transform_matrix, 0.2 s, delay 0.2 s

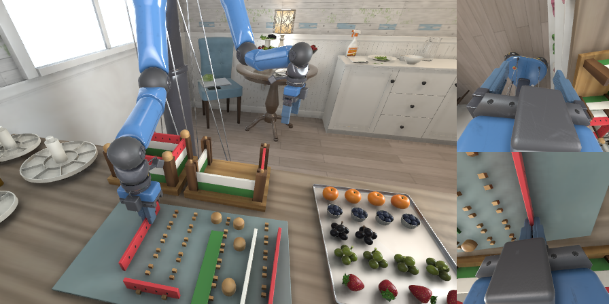R 353 -595 34, 1 1 -100, -92 -40 -1, 7. L 532 -15 164, 0 0 -100, 0 -100 0, 94. Base. Camera 768 -806 539, -46 68 -57, 83 55 -1
right matrix: 0.396 -0.918 0.006 0.353 -0.918 -0.396 0.006 -0.595 -0.003 -0.008 -1.000 0.034; gripper: 0.007
left matrix: 1.000 0.000 0.000 0.532 0.000 -1.000 0.000 -0.015 0.000 0.000 -1.000 0.164; gripper: 0.094
base: 0.000 0.000 0.000

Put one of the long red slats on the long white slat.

right matrix: 0.344 -0.939 0.007 0.361 -0.939 -0.344 0.006 -0.584 -0.003 -0.008 -1.000 0.055; gripper: 0.000
